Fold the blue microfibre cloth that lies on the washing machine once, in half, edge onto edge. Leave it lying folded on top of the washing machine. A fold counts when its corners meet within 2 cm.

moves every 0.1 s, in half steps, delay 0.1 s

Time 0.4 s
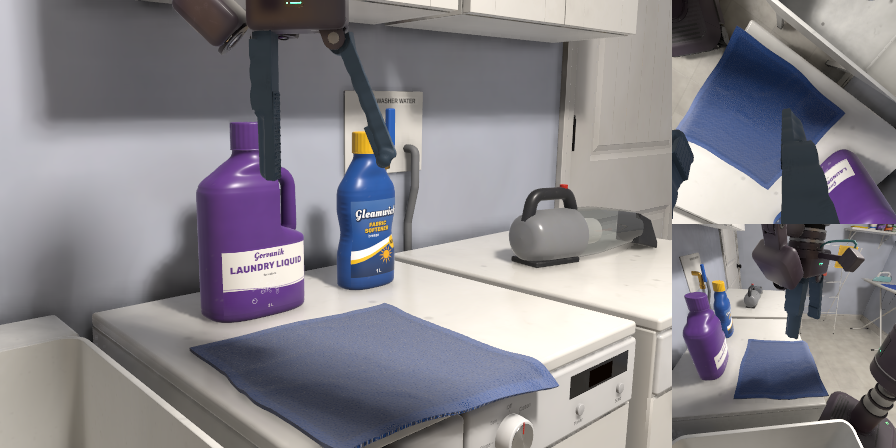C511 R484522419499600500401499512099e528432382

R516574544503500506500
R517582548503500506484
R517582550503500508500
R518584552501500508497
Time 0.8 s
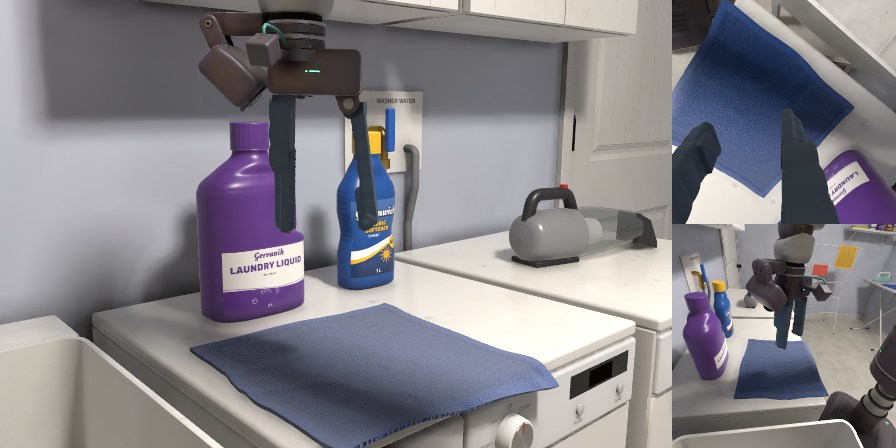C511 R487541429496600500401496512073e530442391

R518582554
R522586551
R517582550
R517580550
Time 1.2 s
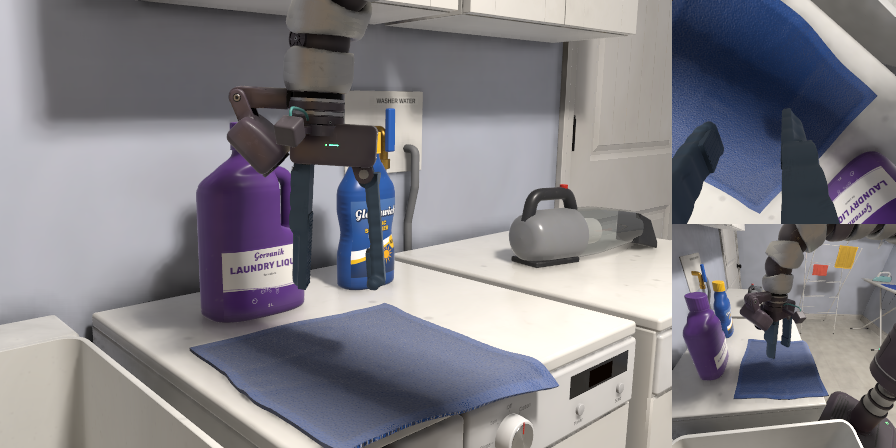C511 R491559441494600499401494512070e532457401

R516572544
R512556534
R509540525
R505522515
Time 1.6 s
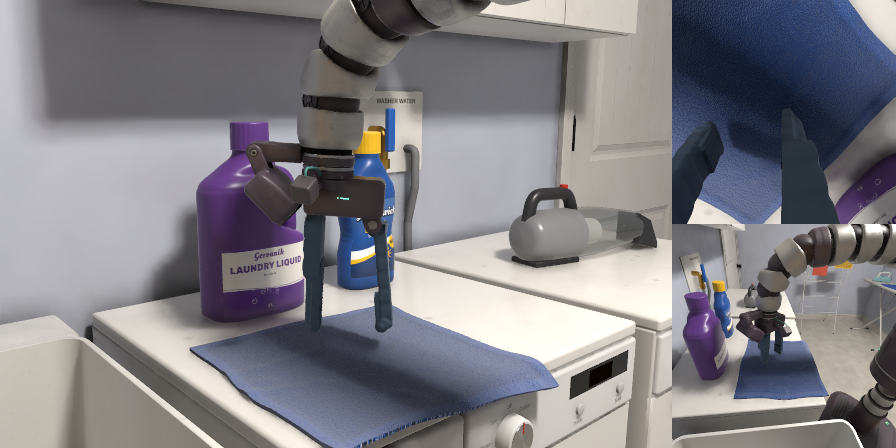C511 R493572449494600500401494512070e532468407

R505512505
hold
hold
hold
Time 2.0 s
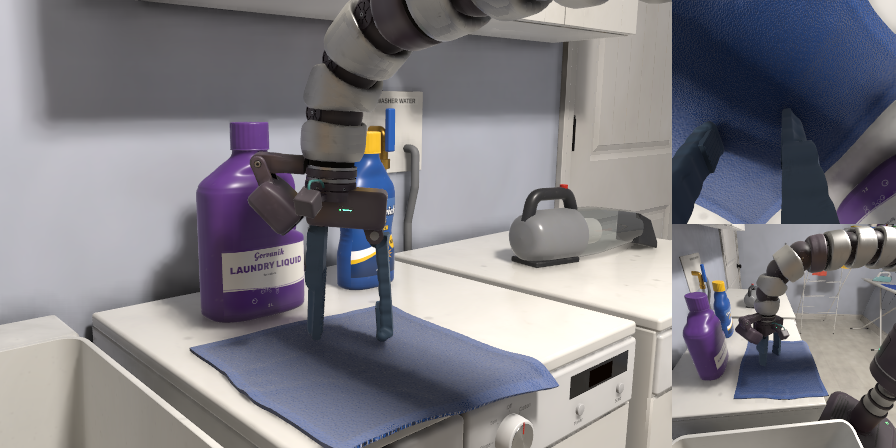C511 R494575450493600501401493512070e533471408

hold
hold
R504494497
R504492497
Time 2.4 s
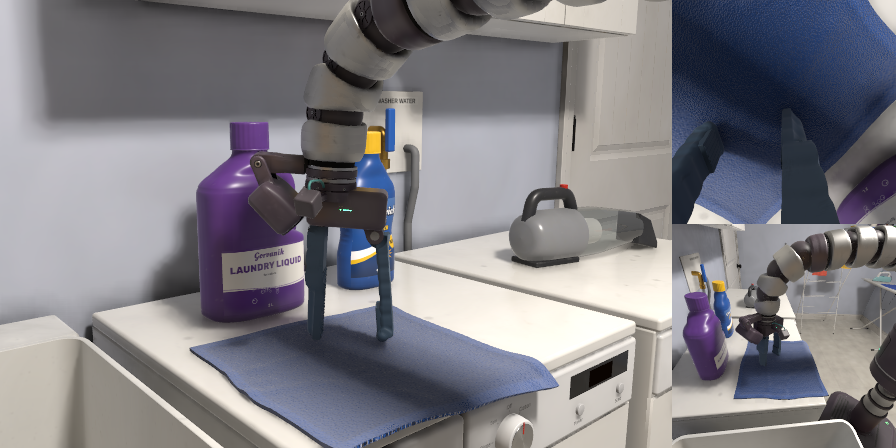C511 R494575450493600501401493512070e533471408

hold
hold
hold
R502498498
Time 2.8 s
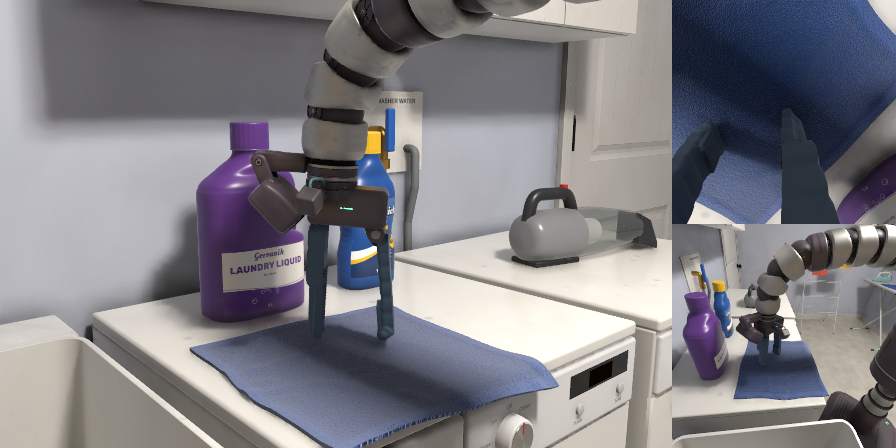C511 R494574450493600501401493512070e533470408

R502504498
R502508498
R502508498
R502506498
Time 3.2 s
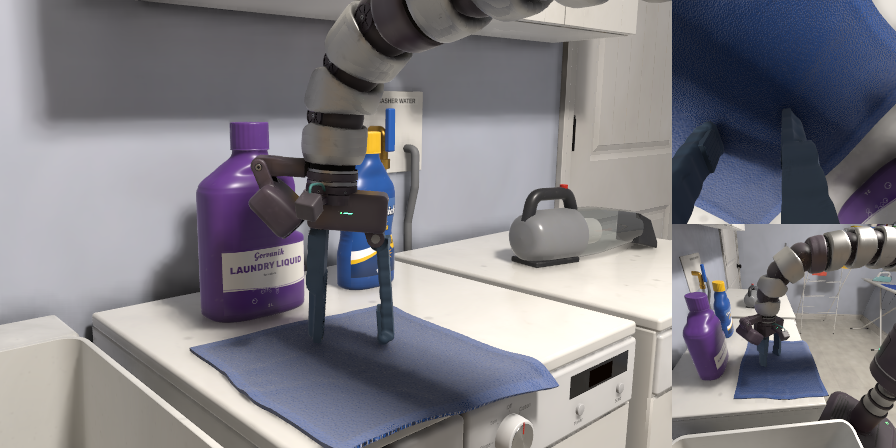C511 R494576450493600501401493512070e533472408

R502506498
R502506498
R502508498
R502496498
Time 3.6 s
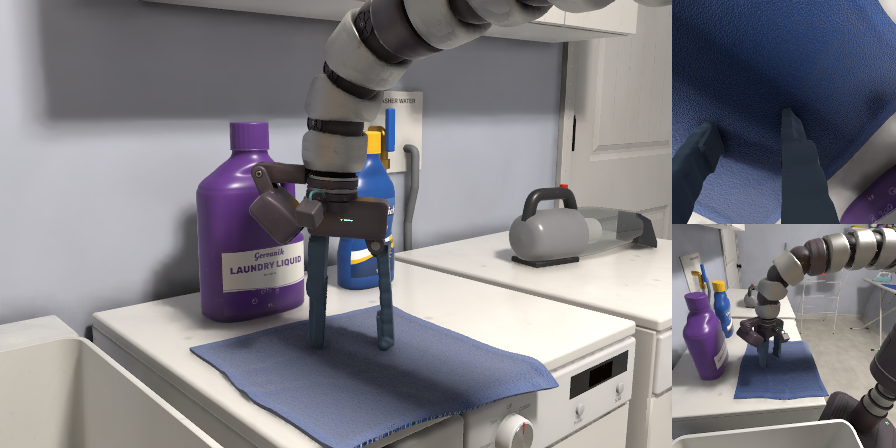C511 R494578450493600501401493512070e533473408

hold
hold
hold
hold
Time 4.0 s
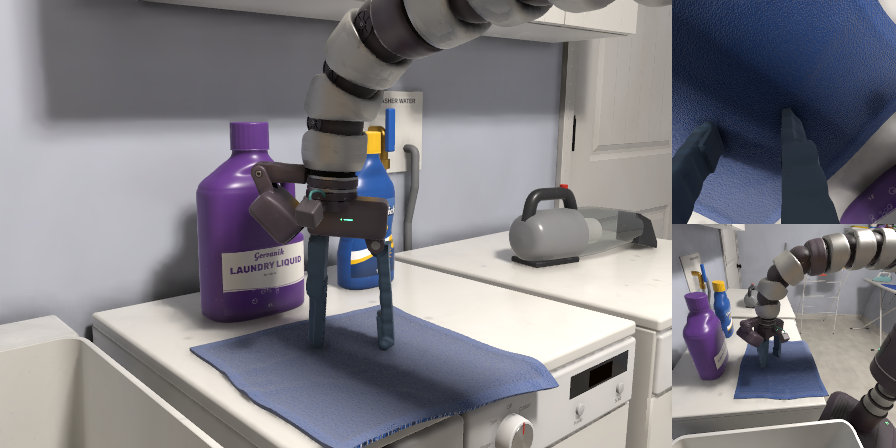C511 R494578450493600501401493512070e533473408

hold
R498498500500500502500
R498500502
R502498502502496502500
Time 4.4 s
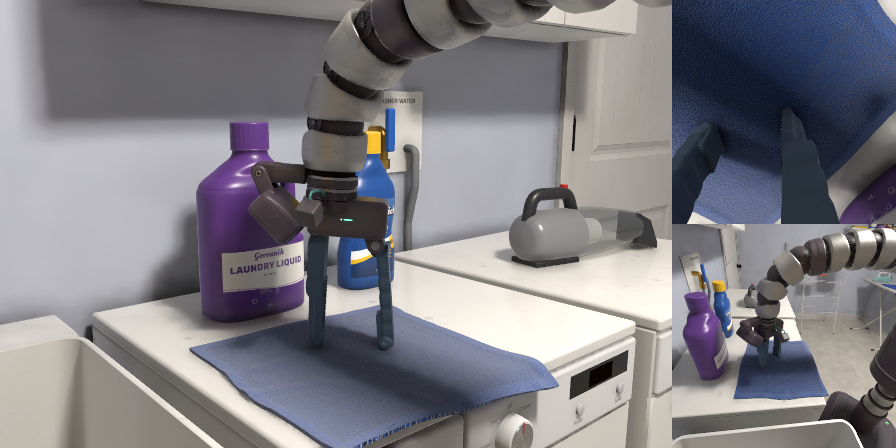C511 R494578450493600501401493512070e533473408

R509498496502492502500
R519498492500484502500
R525498491500476502500
R530500488500470500500
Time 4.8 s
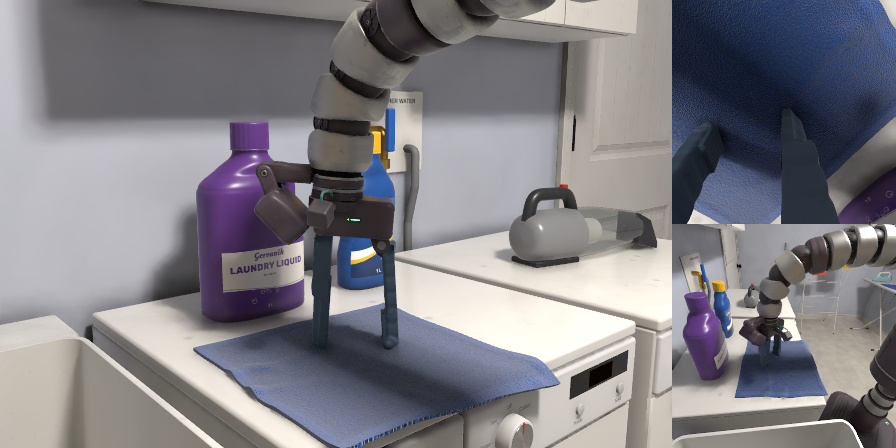C511 R497578449492600501400492501070e535470409

R536500485498466500500
R534498488498466500500
R532498488500470500500
R526500489500474500500
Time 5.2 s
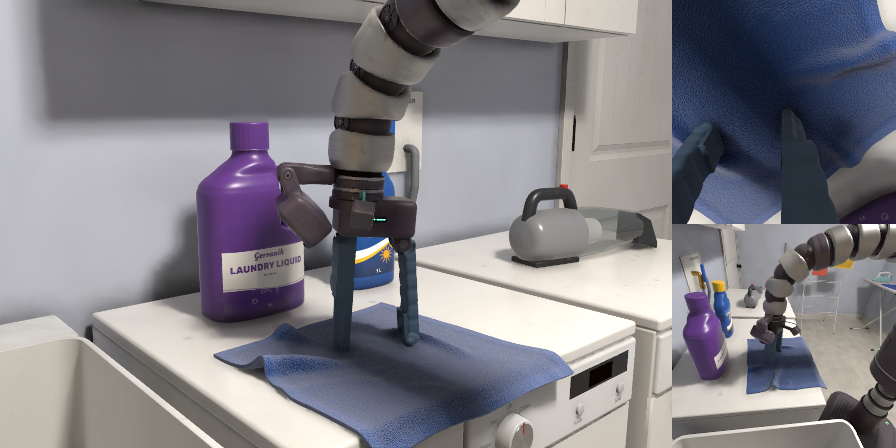C511 R503578447493600499402493480070e538467409

R521498490498480500500
R515498493498486500500
R511496494498492502500
R507488495
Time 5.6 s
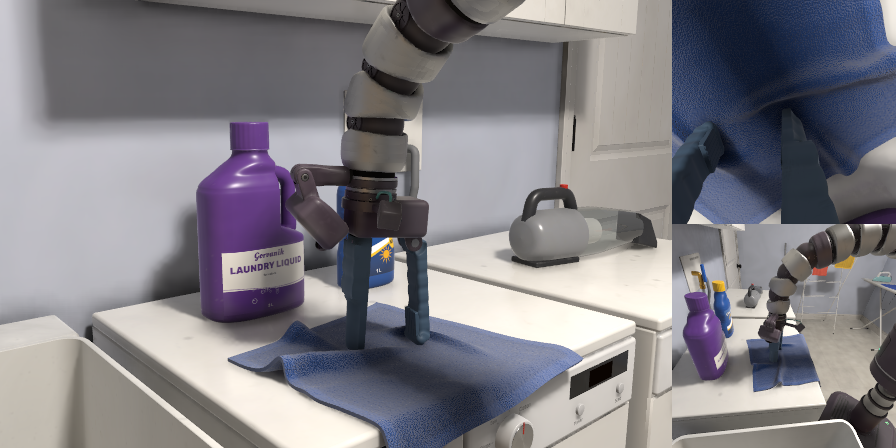C511 R506578446492600498406492466070e541465409

R508474499
R520456500
R539448503500502500500
R568462506500504498500
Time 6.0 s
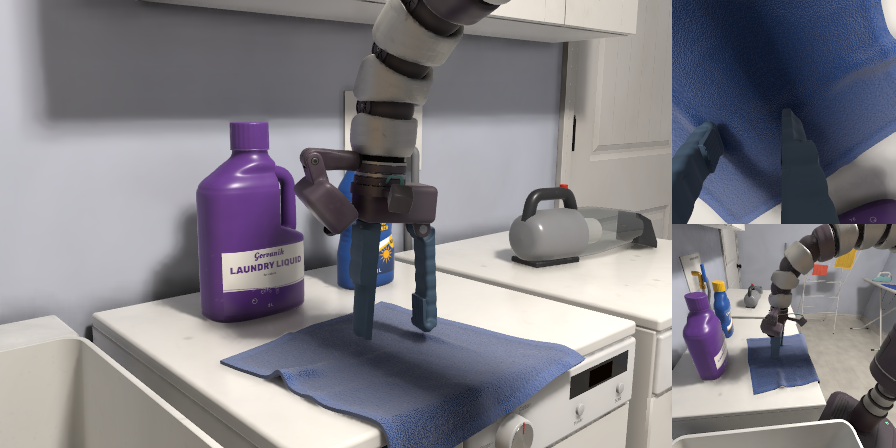C511 R509572446492600498406492466070e543461408

R589482508500506498497
R599490510500506500500
R599490510500506500500
R601490508498506498500
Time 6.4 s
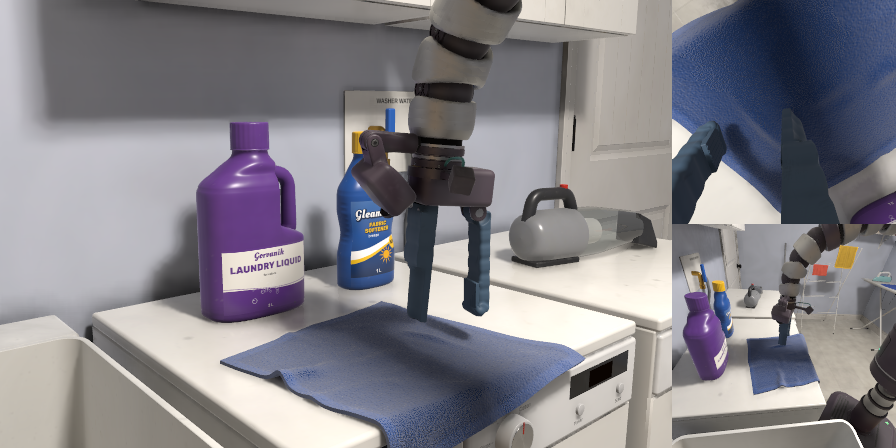C511 R529568447491600498405491470067e554452409

R598490510500506498500
R595492509500506498500
R591492510499506496497
R579492508499506496500
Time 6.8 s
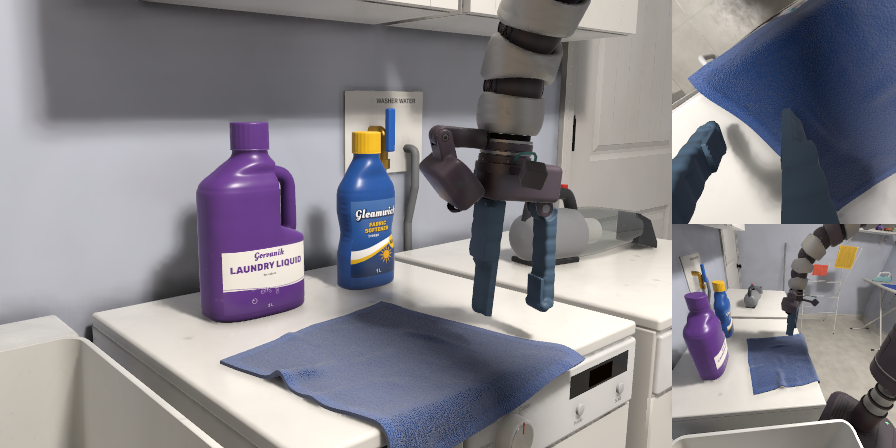C511 R549567450491600498404491475067e569447412

R560494505
R541494501
R524494500
R512496500
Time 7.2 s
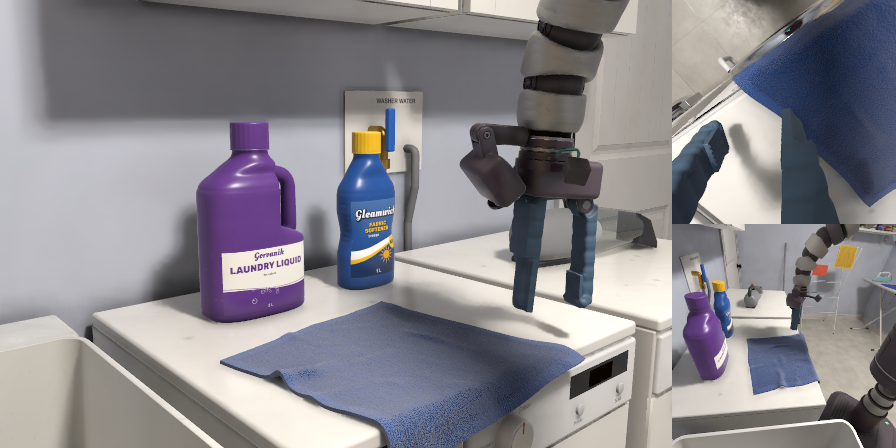C511 R561566450492600498403492477064e579446413

R504496501500502500500
hold
R502496498
hold
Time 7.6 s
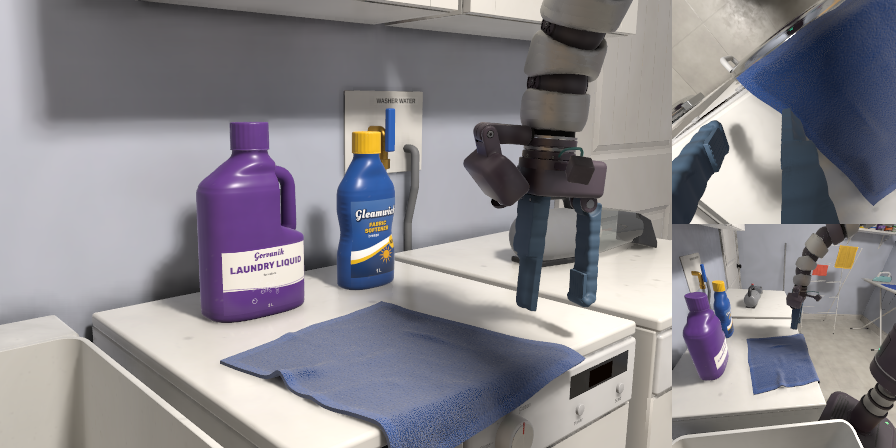C511 R561566451492600498403492478064e580445413

R499498496
R489498494502504500500
R473502489502508500504
R450506481500514500500
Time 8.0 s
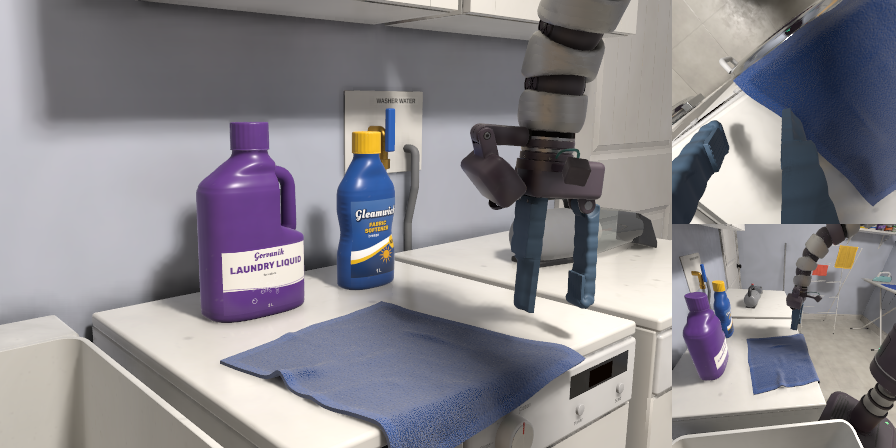C511 R560567450492600499402492480064e579445413

R430510474500520500505
R424514471500522500500
R432520472500520502500
R458530481500514502500
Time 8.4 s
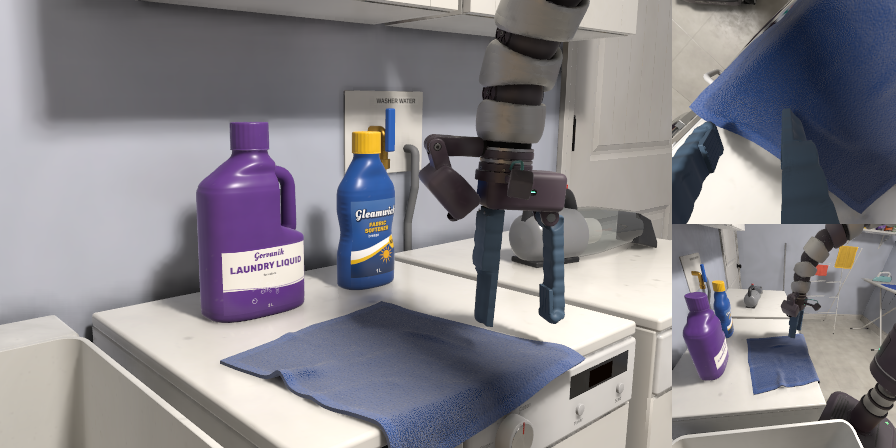C511 R545570445493600499400493494070e567447409

R486534492
R500528498
R502520498
hold
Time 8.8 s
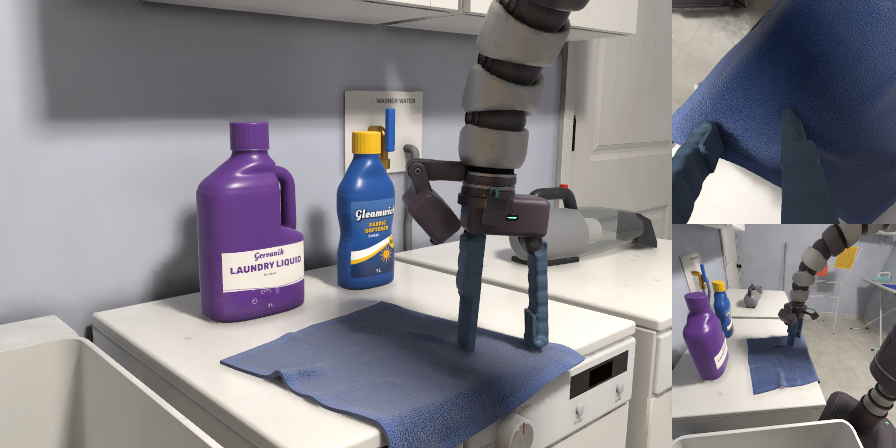C511 R541578444493600500400493498070e562454410

hold
hold
R502500498
hold
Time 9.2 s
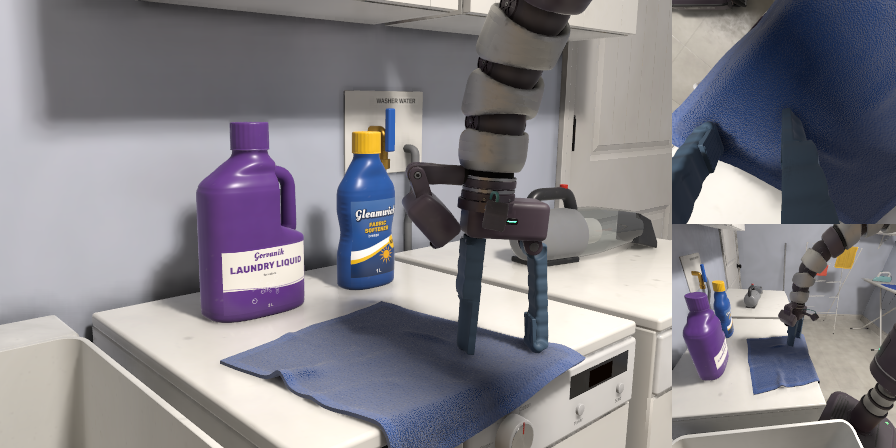C511 R541578444493600500400493498070e562454410

hold
R505500503500496502500
R508500511500490502500
R515500524500484502500
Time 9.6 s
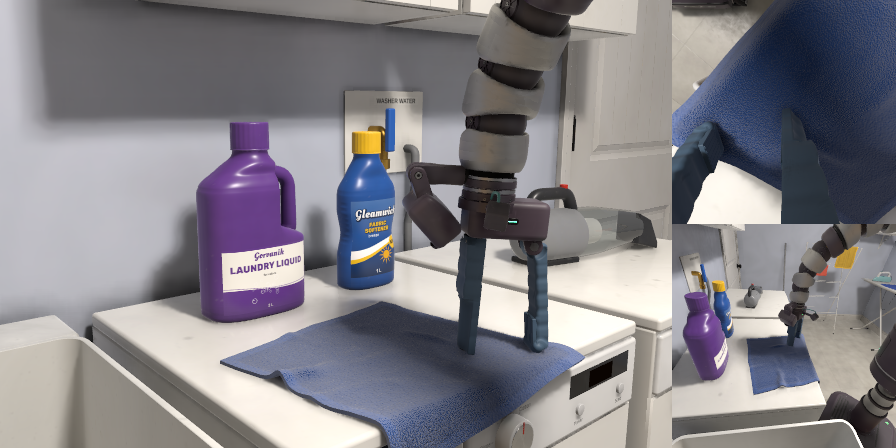C511 R542578444493600500400493496070e562454410

R518500531500478502500
R520500531500476500500
R517500525500478500500
R512500520500484502500
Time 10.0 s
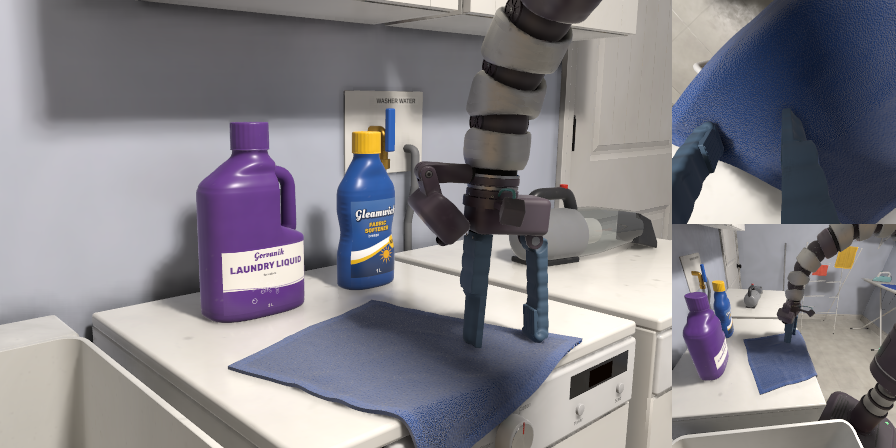C511 R545578451493600498402493479070e566457415

R510498512500490502500
R509490502
R508480497
R513462495
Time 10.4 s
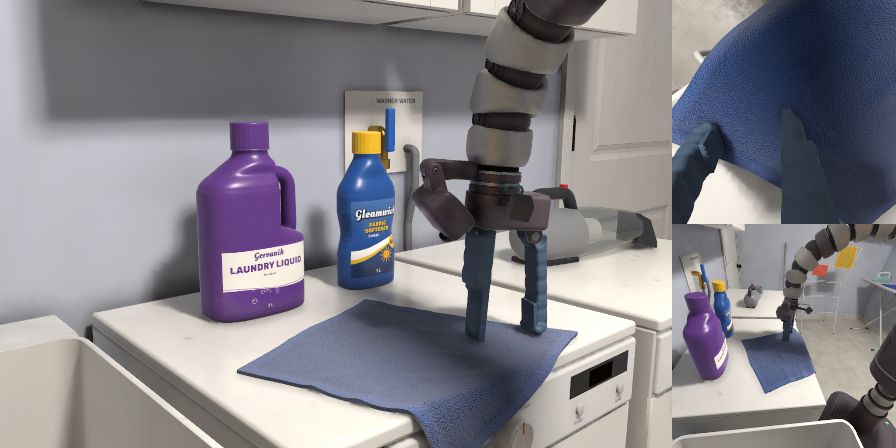C511 R546576453492600498404492475070e567456416

R524448496500500500496
R544452496
R560470495500500500497
R562484495
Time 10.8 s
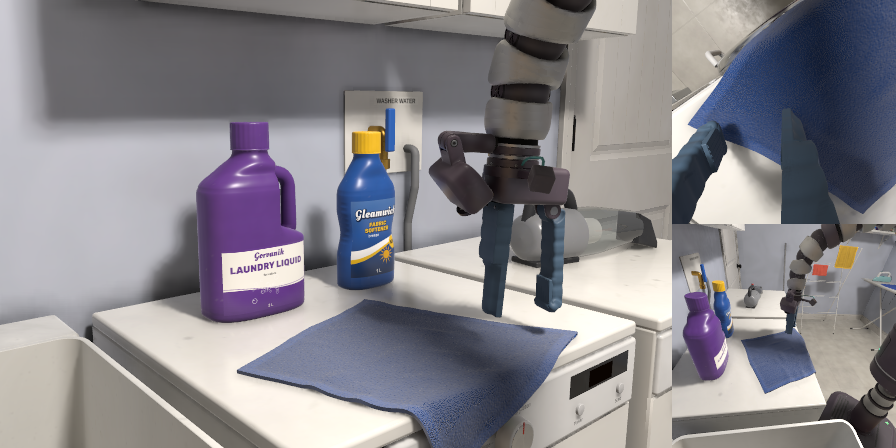C511 R553568453492600499404492475065e572449414

R550488495
R532490496
R520492498
R512494498
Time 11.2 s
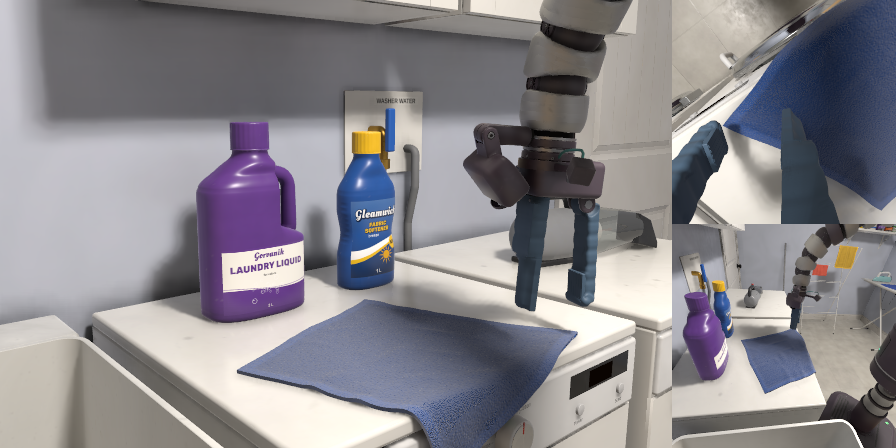C511 R562566452492600499404492475065e580446414

hold
hold
hold
hold
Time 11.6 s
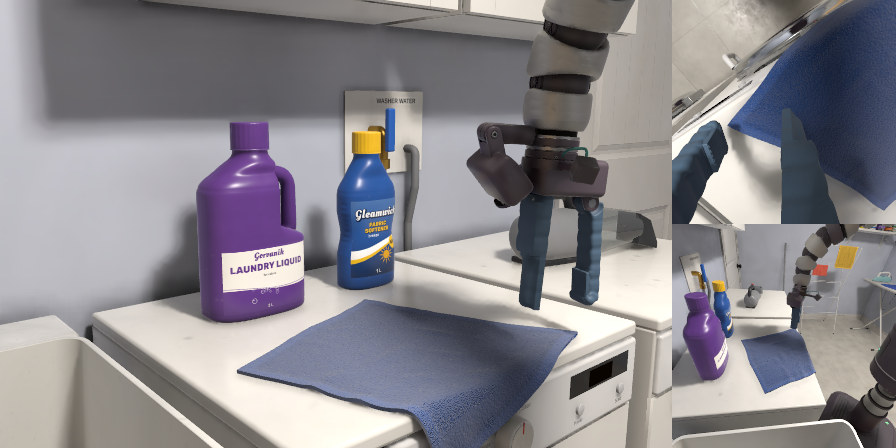C511 R563566452492600499404492475065e580446414

R500506500
R500516502
R501530506
R501536506
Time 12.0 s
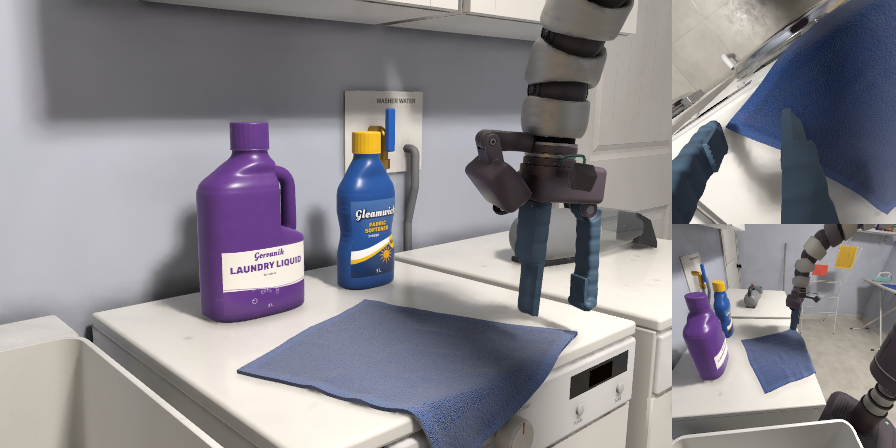C511 R562569453492600498404492475065e580447415

R503536504
R502528502
R502520500
R500510500
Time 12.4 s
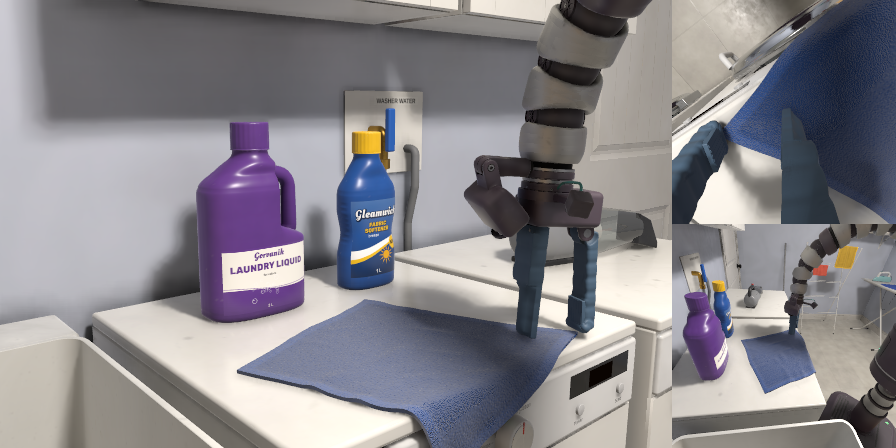C511 R563577454492600498404492475065e579455418

R502504498
R502500498
hold
hold
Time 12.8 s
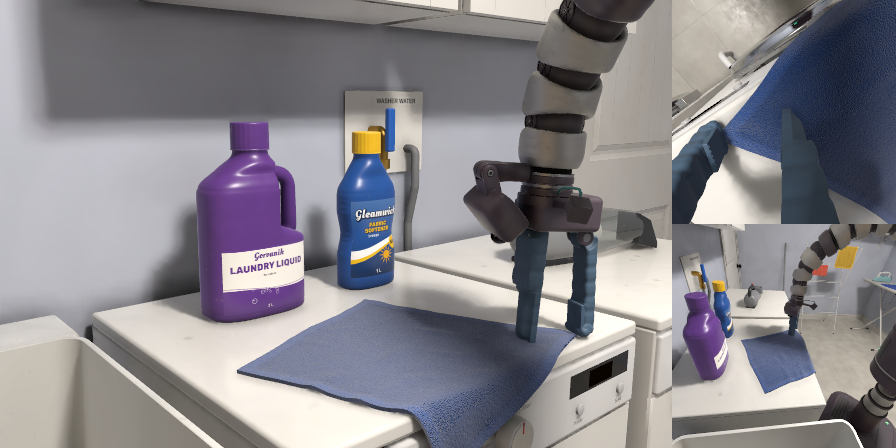C511 R563578454493600499403493475065e579455418

R502502498498500502495
R502502498498500502488
hold
R500502498501500504490
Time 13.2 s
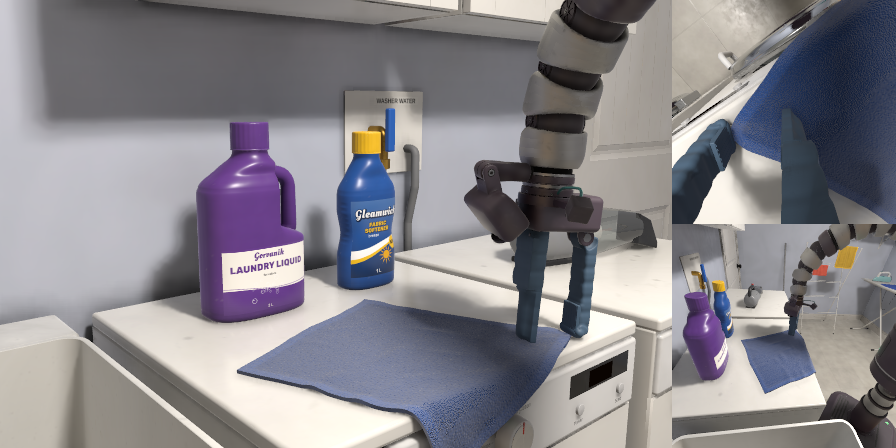C511 R563578454492600498403492475053e580455418

R502502498499500504500
R502502498499500504493
R502502498499500504500
R502502498499500506493
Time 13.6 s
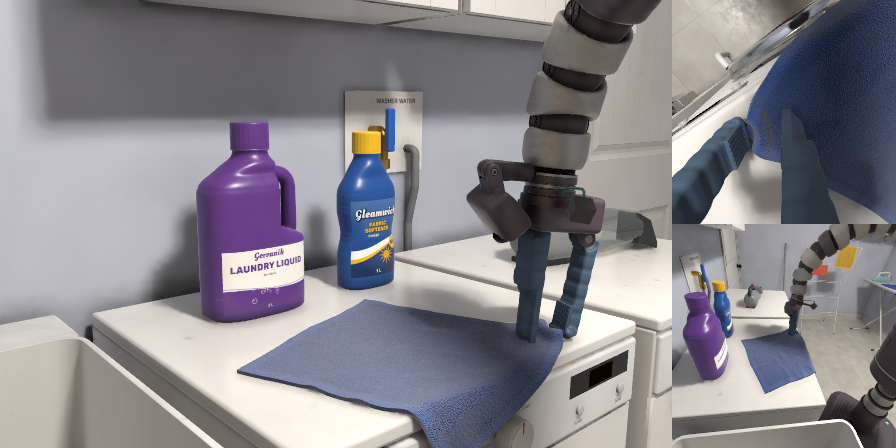C511 R563578454490599498404489475039e581455419

R502502498498500509500
R502502498496500511494
R502502498496500513500
R502502498498500513494
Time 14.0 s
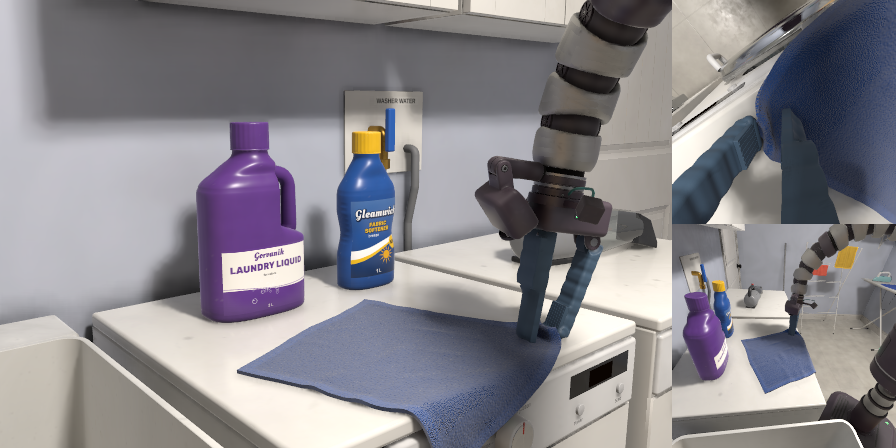C511 R562578454482598496405481475026e587456420

R502502498498500511500
R502502498496500511493
R502502498496500513500
R504502497496500513487
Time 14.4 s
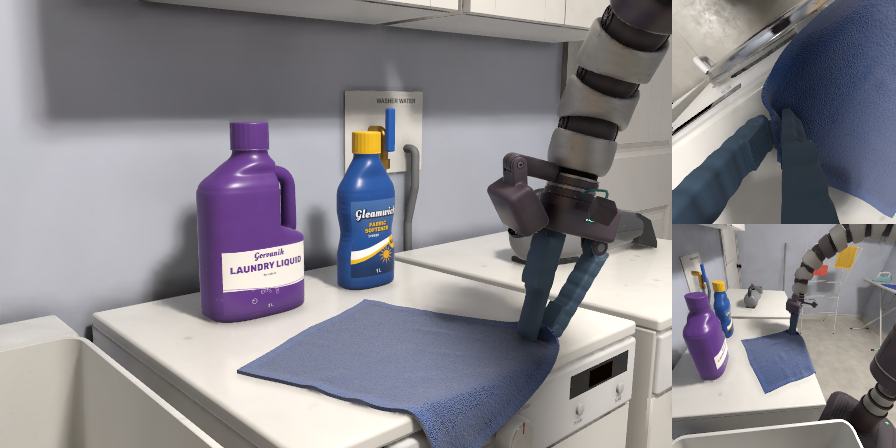C511 R562578454473596494407472476013e593458421

R506502499
R508502499498500502500
hold
R506502497
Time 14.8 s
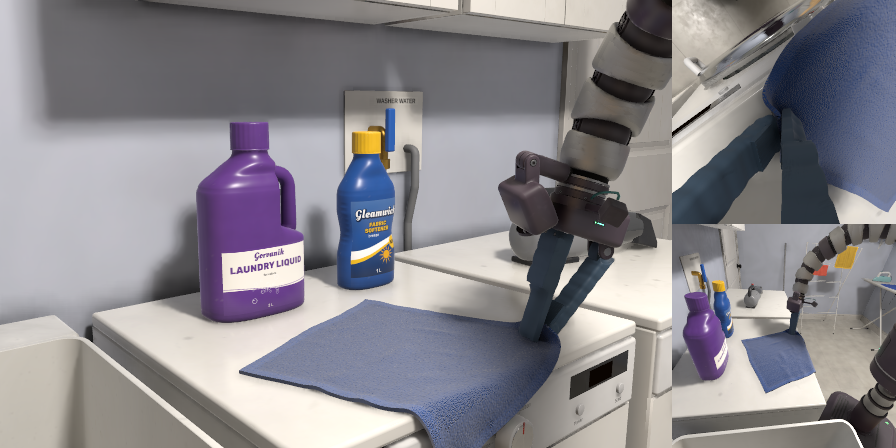C511 R563578454469595492408468476004e596459422

hold
hold
hold
hold
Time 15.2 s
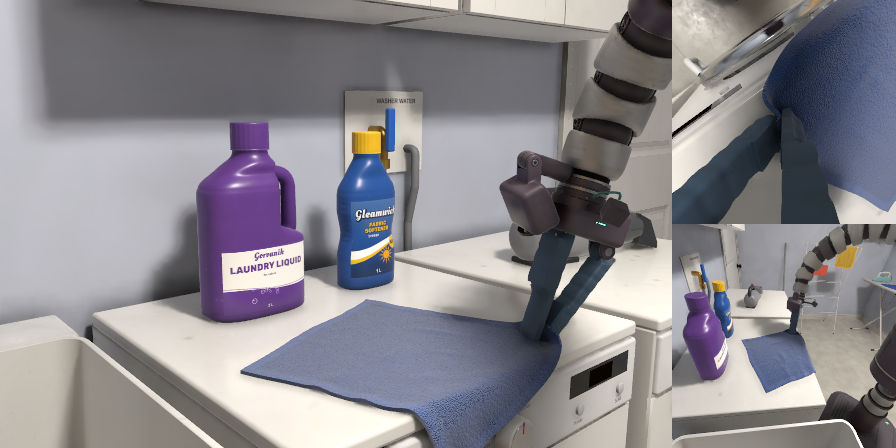C511 R563578454469595492408468476004e596460422

hold
R500490498500504498500
R498476498502508498500
R492452501502514498500
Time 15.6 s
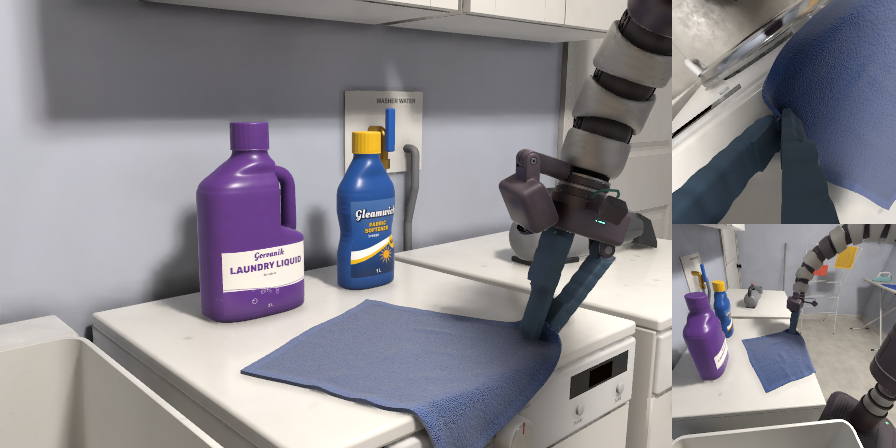C511 R563576454470595494407469479004e596458421

R487428505501522496500
R479418510499528494500
R474420515499532494500
R469426522499534496500
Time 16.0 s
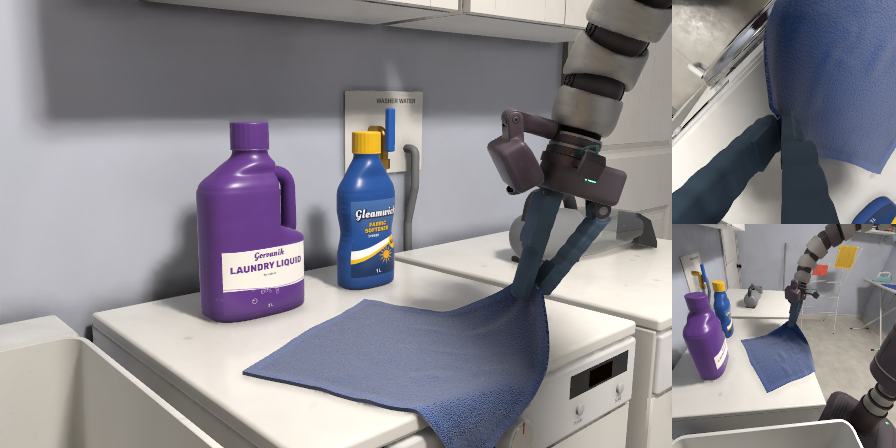C511 R559560457473596500404473497004e592445415

R466432525499536496500
R464444527499534496500
R461454532501534496500
R459470532499536496500
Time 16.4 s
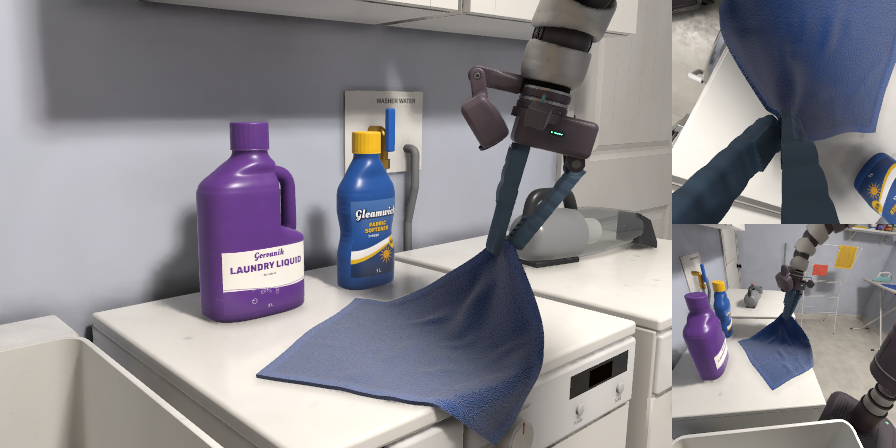C511 R552549462477597505405477519004e585439413

R458490528499534496500
R455506533499534496500
R455516533499534496500
R456522535500536498500
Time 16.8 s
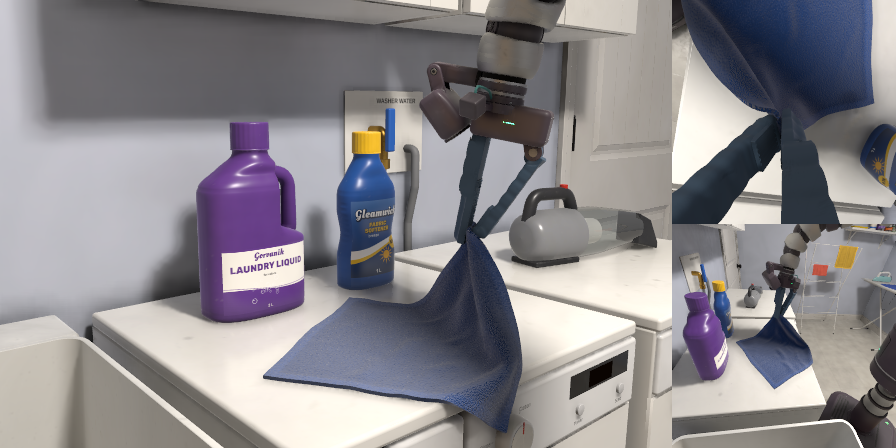C511 R541549471484598508413482546004e572444416

R457526530500536498500
R459518532502534498500
R463520529499530496500
R469516522500526498500
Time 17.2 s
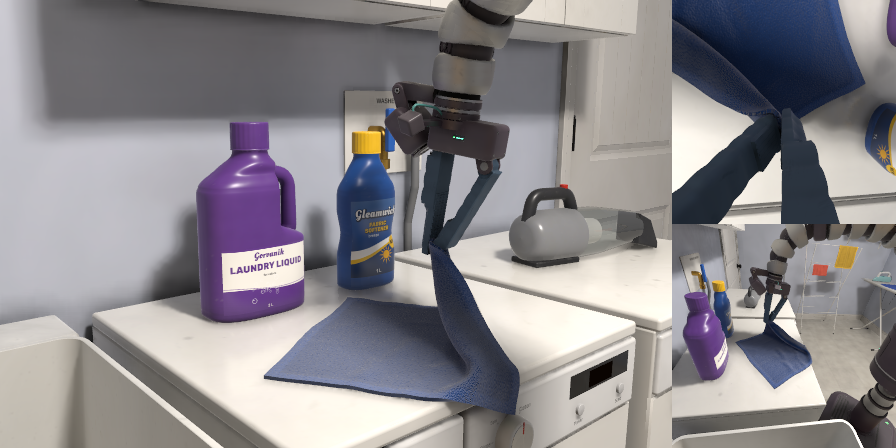C511 R532554478489599510427486567004e563455420

R477514517500520498500
R486504511502514500500
R493504505500510500500
hold
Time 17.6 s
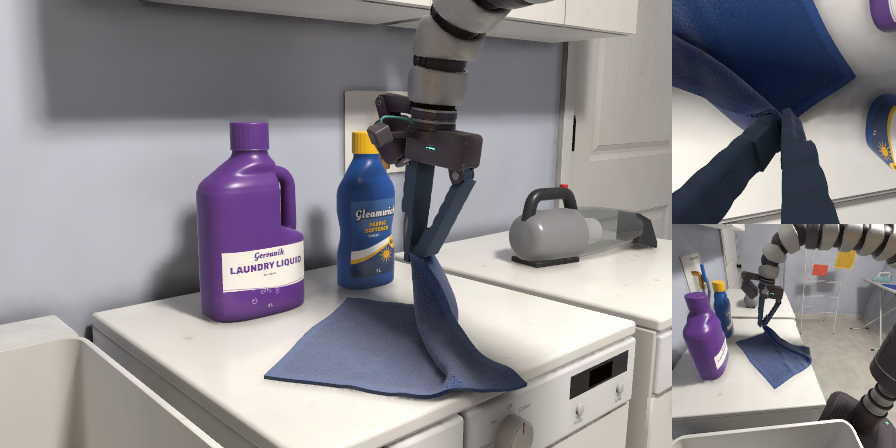C511 R528557481492599510434487574004e560461422

R500496500
hold
hold
hold
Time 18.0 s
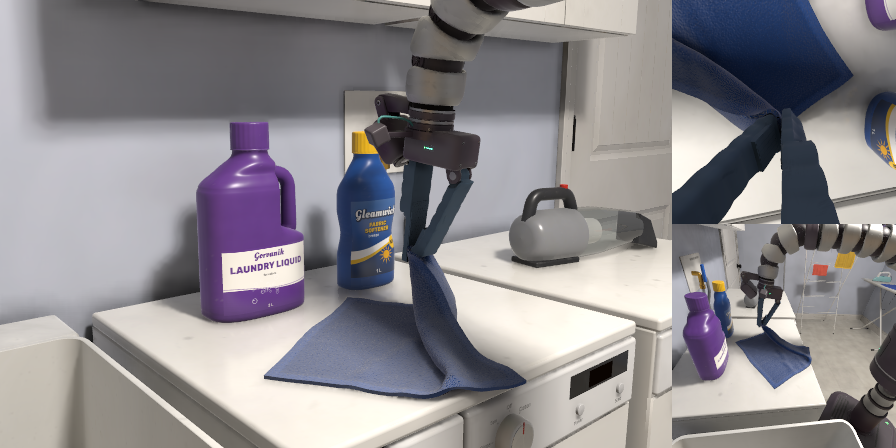C511 R528557481492599510435487575004e559463422

hold
R492498503504500501500
R480502512509498504500
R460508526518496507500
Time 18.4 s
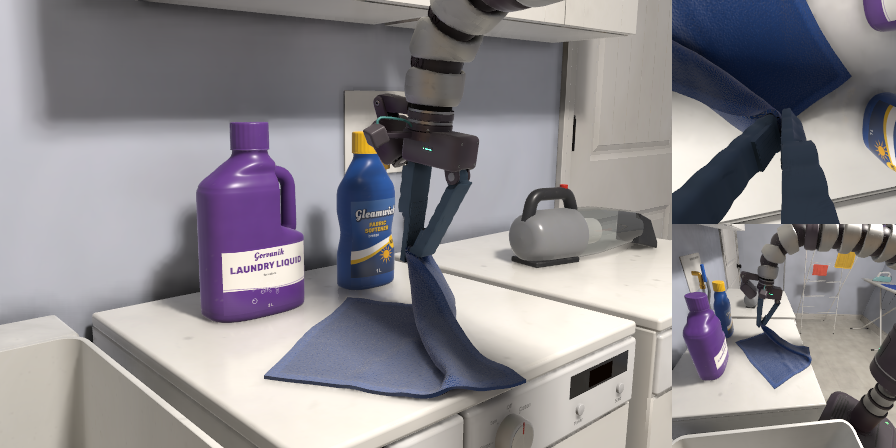C511 R527558482491599512435485574004e559463422

R444514537523498512500
R445526535523510512500
R461536530519522513500
R473538519513524514500
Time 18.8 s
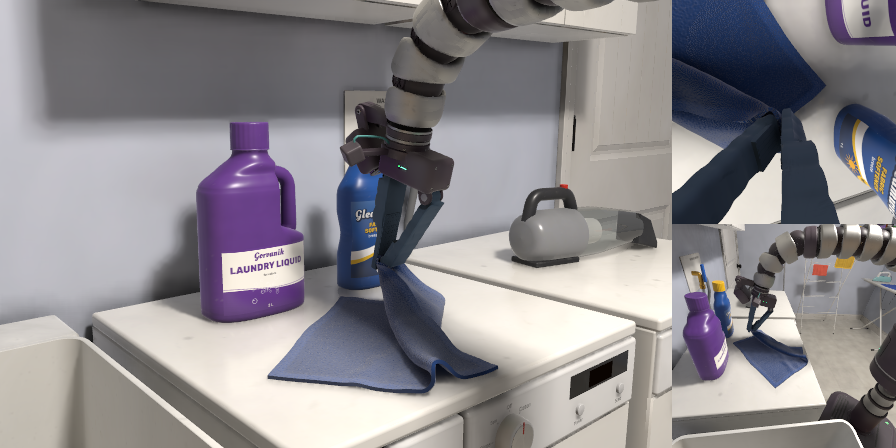C511 R516563489486596524439472574004e555467421

R484538511508524513500
R489534506506522509500
R489528506503518508500
R493520505503514506500
